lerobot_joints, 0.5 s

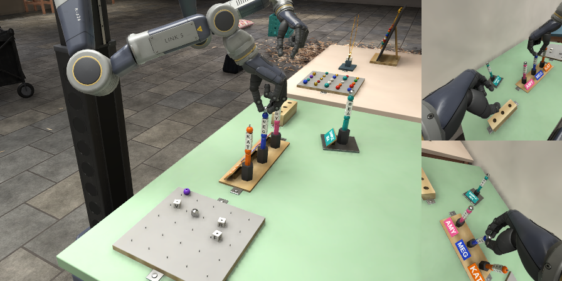R joints 19 32 -54 89 21 -71 9, 522 -19 150, -1 0 -100, 87 50 0, 7, tips 14 34 124, 24 56 125, 7 56 126, -10 42 59, -21 41 54. L joints 68 24 -35 95 62 -92 -30, 450 302 205, 1 -41 -91, -93 33 -15, 18, tips 15 -23 124, 15 -71 126, 6 -43 74, -10 -40 66, -21 -39 59. Torso joints 704. Base. Camera 824 -792 487, -45 76 -47, 86 51 0
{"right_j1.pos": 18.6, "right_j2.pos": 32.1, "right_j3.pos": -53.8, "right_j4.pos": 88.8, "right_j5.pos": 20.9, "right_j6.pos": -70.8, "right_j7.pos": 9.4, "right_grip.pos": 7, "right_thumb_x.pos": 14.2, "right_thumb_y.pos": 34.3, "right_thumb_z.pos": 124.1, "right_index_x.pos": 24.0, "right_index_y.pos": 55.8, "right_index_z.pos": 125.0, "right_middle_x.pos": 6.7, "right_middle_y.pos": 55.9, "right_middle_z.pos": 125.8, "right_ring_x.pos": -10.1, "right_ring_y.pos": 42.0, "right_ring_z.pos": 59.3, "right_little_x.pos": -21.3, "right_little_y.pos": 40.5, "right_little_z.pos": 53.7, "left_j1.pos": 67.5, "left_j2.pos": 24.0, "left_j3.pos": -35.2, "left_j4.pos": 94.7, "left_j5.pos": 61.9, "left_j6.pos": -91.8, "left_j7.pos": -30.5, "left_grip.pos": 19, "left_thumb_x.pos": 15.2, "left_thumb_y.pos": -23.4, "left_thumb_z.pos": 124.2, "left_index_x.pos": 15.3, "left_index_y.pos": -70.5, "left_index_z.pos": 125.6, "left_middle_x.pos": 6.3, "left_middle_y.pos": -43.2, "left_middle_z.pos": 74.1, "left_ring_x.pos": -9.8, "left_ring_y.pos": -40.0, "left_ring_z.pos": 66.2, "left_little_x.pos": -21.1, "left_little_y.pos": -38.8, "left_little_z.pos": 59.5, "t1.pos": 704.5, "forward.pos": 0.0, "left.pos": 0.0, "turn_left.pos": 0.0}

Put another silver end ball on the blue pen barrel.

{"right_j1.pos": -3.3, "right_j2.pos": 35.3, "right_j3.pos": -46.9, "right_j4.pos": 81.2, "right_j5.pos": -9.9, "right_j6.pos": -94.3, "right_j7.pos": 70.2, "right_grip.pos": 0, "right_thumb_x.pos": 15.8, "right_thumb_y.pos": 40.8, "right_thumb_z.pos": 122.6, "right_index_x.pos": 22.8, "right_index_y.pos": 53.7, "right_index_z.pos": 124.3, "right_middle_x.pos": 6.1, "right_middle_y.pos": 52.5, "right_middle_z.pos": 124.4, "right_ring_x.pos": -10.2, "right_ring_y.pos": 41.8, "right_ring_z.pos": 59.5, "right_little_x.pos": -20.9, "right_little_y.pos": 40.5, "right_little_z.pos": 53.5, "left_j1.pos": 67.4, "left_j2.pos": 24.1, "left_j3.pos": -35.2, "left_j4.pos": 94.7, "left_j5.pos": 62.0, "left_j6.pos": -91.8, "left_j7.pos": -30.3, "left_grip.pos": 19, "left_thumb_x.pos": 15.1, "left_thumb_y.pos": -23.0, "left_thumb_z.pos": 124.1, "left_index_x.pos": 14.9, "left_index_y.pos": -69.9, "left_index_z.pos": 124.8, "left_middle_x.pos": 6.3, "left_middle_y.pos": -43.3, "left_middle_z.pos": 74.3, "left_ring_x.pos": -9.9, "left_ring_y.pos": -40.0, "left_ring_z.pos": 65.9, "left_little_x.pos": -20.8, "left_little_y.pos": -38.8, "left_little_z.pos": 59.5, "t1.pos": 703.7, "forward.pos": 0.1, "left.pos": 0.0, "turn_left.pos": 0.0}
